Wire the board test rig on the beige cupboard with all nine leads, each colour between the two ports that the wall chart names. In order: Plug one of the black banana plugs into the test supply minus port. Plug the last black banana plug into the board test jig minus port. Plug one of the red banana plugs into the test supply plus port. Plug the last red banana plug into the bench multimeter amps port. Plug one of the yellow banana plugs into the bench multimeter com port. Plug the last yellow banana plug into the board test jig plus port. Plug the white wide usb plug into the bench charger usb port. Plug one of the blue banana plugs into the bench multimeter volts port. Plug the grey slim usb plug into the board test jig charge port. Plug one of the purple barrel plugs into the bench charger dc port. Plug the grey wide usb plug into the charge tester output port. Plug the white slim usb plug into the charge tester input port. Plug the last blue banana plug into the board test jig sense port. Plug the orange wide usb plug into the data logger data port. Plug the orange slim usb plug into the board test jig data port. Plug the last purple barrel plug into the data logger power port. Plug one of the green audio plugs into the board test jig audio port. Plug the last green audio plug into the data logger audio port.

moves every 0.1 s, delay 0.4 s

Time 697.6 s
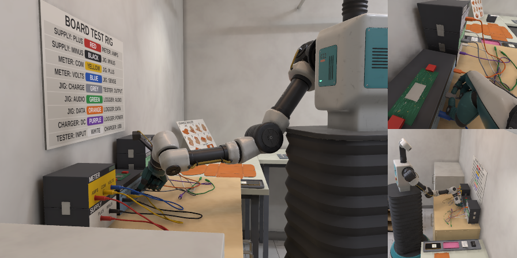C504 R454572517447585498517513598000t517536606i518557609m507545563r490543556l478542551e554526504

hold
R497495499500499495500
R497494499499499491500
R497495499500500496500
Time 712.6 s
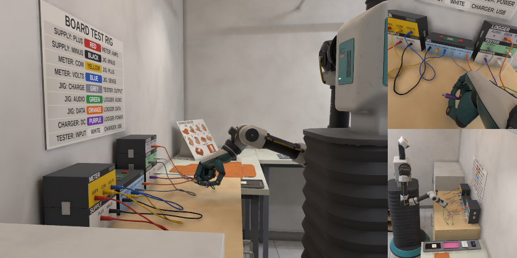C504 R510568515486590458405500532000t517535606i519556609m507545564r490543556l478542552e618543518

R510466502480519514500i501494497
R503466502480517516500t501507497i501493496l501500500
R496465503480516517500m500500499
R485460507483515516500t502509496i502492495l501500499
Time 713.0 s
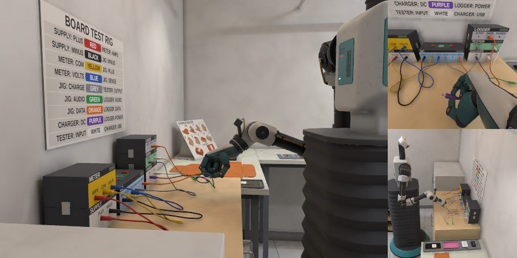C504 R514559515471581448413500549000t517535606i519556609m507545564r490543556l478542552e627541522

R477457511486515513500t502508497i502493496
R468459519494518507500t501506497i501494496
R467467524500521500500t501505498i500495497
R476480518502516497500t501505497
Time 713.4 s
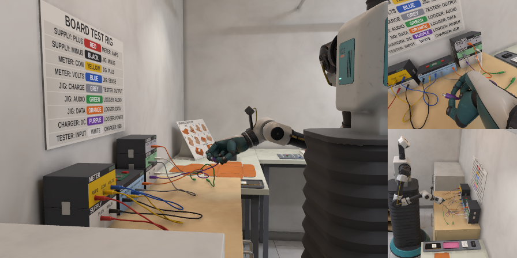C504 R515545517444558440426499568000t517535606i519556609m507545563r490543556l478542552e638538524

Rt501506497i501494497
Rt501507496i502493496
R501499499501501500500t501505498i501495498
hold
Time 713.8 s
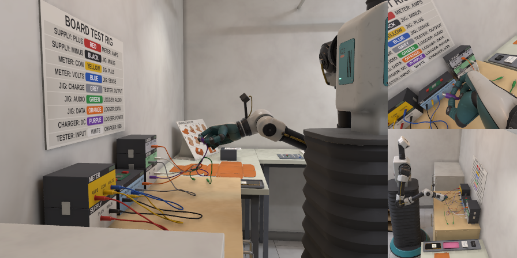C504 R505530524426544449443500582000t517535607i519556608m507545563r490543556l478542551e628541520

Ri500495497m500500501l500500501
hold
R499499499
hold
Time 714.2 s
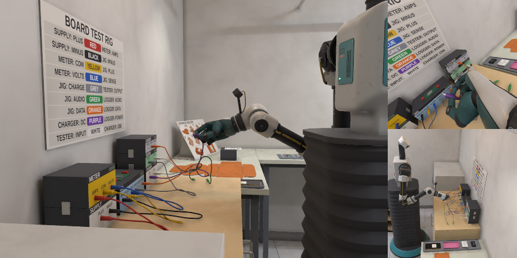C504 R502528526423546455449500586000t517535606i519556608m507545563r490543556l478542551e622543517

hold
hold
hold
hold
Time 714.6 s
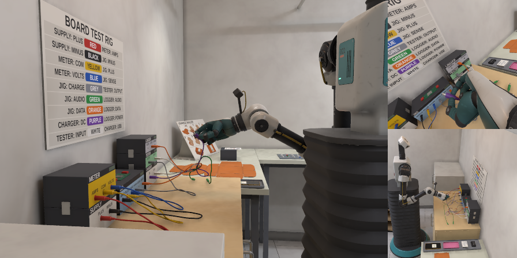C504 R502528526423546456450500587000t517535607i519556608m507545564r490543556l478542552e622543516

R497504505503502494500
R494509513507505488500
R492514520510508481500
R491516524511510477500t500506497
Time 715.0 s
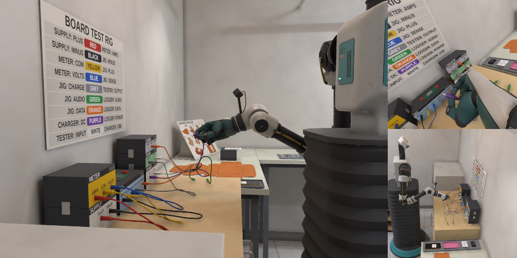C504 R502528526423546456450500586000t517535607i519556608m507545564r490543556l478542552e622543516

R493517528511512475500i501494497
R495517533510515476500t500508496i501493496m500500499l500500499
R501515534506521482500i502492496
R506512533503526490500t501509495i502491495
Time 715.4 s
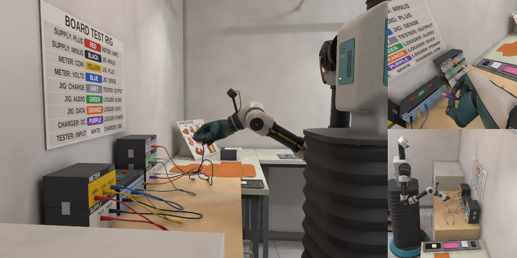C504 R500532531428559463454500589000t518535607i519556608m507545564r490543556l478542552e616543517

R510509532501530496500t501510494i502490494
R511507535501530499500
R505505543501523499500t501510495
R495503551500515500500
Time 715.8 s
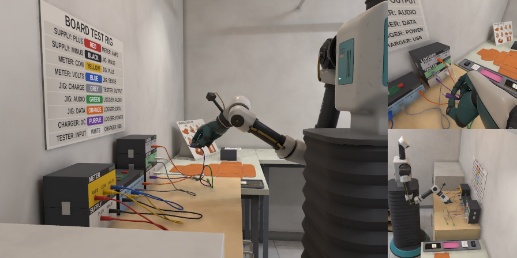C504 R499539544443581483472500596000t517535606i519556608m507545563r490543556l478542551e602543517

R480499553500507500500t501507497i502493496
R468496548t500506497i501494497
R456494538500500499500t500507496i501493496
R450495528498500498500t500508496i501492496
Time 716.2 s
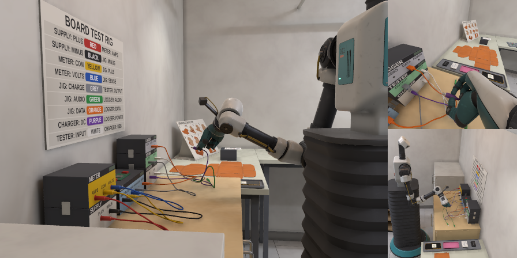C504 R502543558444583504507500600000t517535606i519556608m507545563r490543556l478542551e598541520

R449497516494500495500t501509495i502491495
R453498508491501493500t501510495i502490494
R466499502490500492500
R478498500492500493500
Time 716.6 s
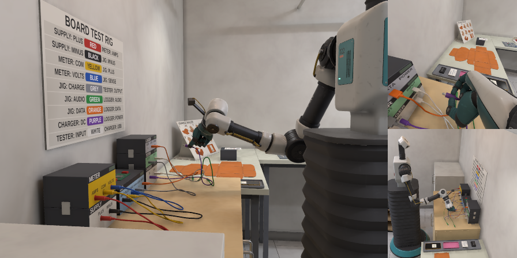C504 R492543577445583507513500599000t517535606i518556608m507545563r490543556l478542551e588535535

R491497499495500496500
Rt501507496i502493496
R501498498t500505498i501495498
hold
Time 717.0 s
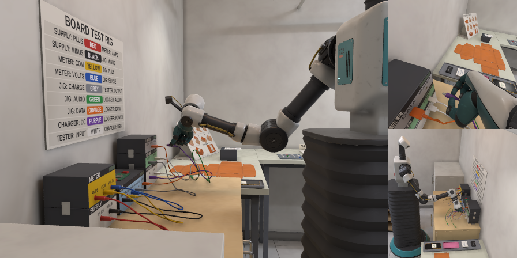C504 R475543582452588499515509598000t517535606i519555608m507545563r490543556l478542551e567525533

Ri500495497m500500501l501500501
hold
hold
hold
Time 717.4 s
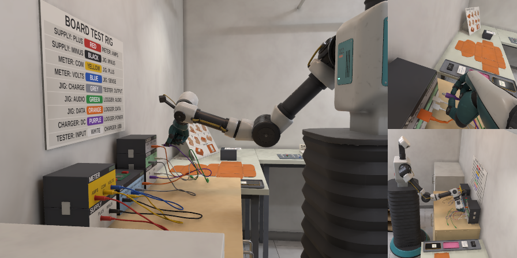C504 R472543582455589495515513598000t517535606i519556609m507545563r490543556l478542551e563522533

hold
R503497499
hold
R502497499
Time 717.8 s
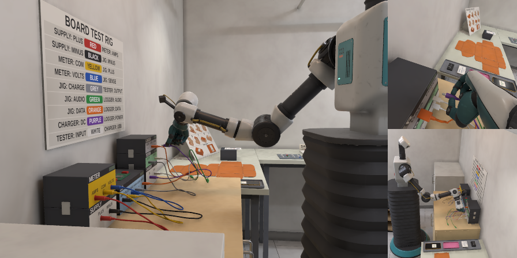C504 R472543582455589495515513598000t517535607i518556609m507545563r490543556l478542551e563522533

hold
hold
R493497500500502498500
R486497501499504497500
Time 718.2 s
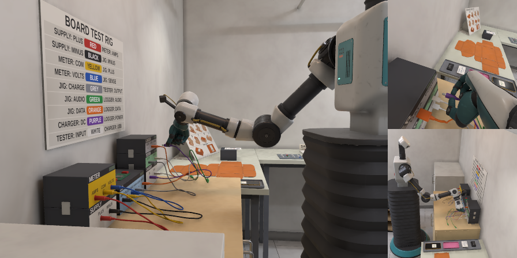C504 R473543582455589495515513598000t517535607i518556609m507545564r490543556l478542551e563522533

R481496501499505496500
R483497501499504497500
R487496500500503498500
R492497500
hold
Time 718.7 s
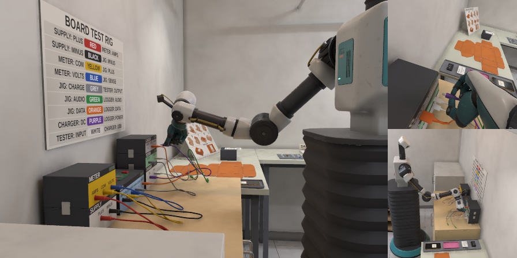C504 R470543582457590496517513598000t517535607i518556609m507545564r490543556l478542551e559519531

Rt501506497i501494497
R499498499t502507496i502493496
Rt502508496i502492495m500500499
Rt502509496i502491495
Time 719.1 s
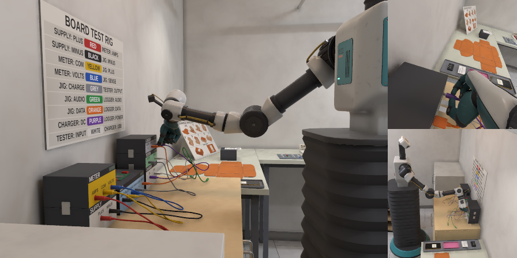C504 R465542583460591497522513597000t516535606i518556609m507545564r490543556l478542551e552513529

Rt502509495i501490494l500500499
Rt502510495
Rt503515492i503485491m500500501l500499500
Rt504520488i504481487
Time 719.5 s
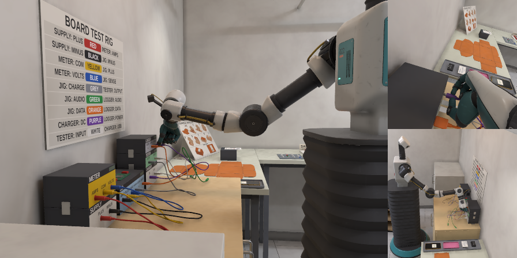C504 R464542583460591497522513597000t516535606i519556609m507545563r490543556l478542551e551512529

Rl501500500
Ri505481486
Rt504520487m500500499
R498498499
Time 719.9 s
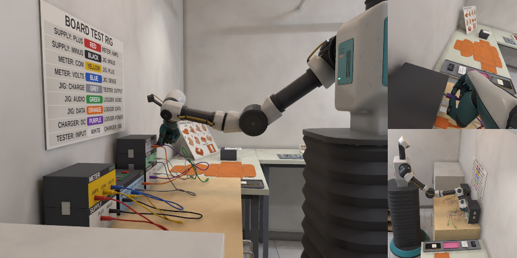C504 R464542583460591497522513597000t516536606i518556608m507545563r490543556l478542551e551512529

R496497499
R494497499
R493496499
R493495499
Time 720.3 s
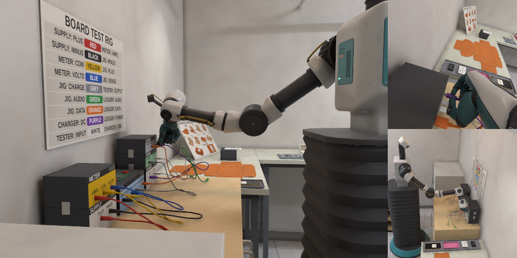C504 R464542583459591497522513597000t516536606i518556609m507545563r490543556l478542551e551512529

R493496499
R494498499
R494499499
hold
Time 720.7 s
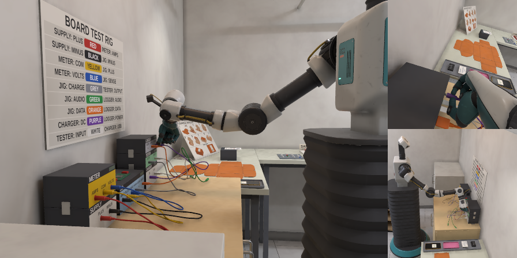C504 R463542583460592497522513597000t516536606i518556609m507545563r490543556l478542551e550511528

R494498499
R494497499
hold
hold
